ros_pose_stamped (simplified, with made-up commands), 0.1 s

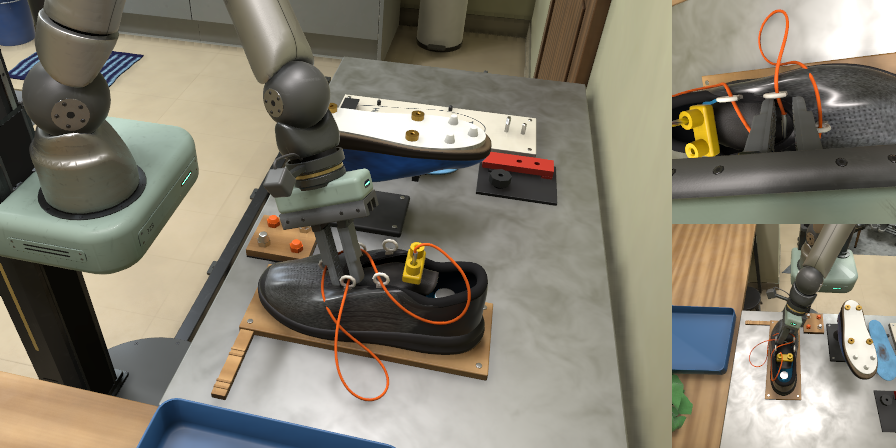R 486 -151 95, 36 -33 -87, -93 0 -38, 16. Camera 603 -713 649, -17 75 -64, 97 24 1
pose: {position: {x: 0.4861, y: -0.1509, z: 0.0947}, orientation: {x: -0.661, y: 0.707, z: -0.250, w: 0.018}}
gripper: {position: 0.0156}

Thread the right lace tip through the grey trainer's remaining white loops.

pose: {position: {x: 0.4872, y: -0.1505, z: 0.0936}, orientation: {x: -0.659, y: 0.709, z: -0.252, w: 0.011}}
gripper: {position: 0.0000}
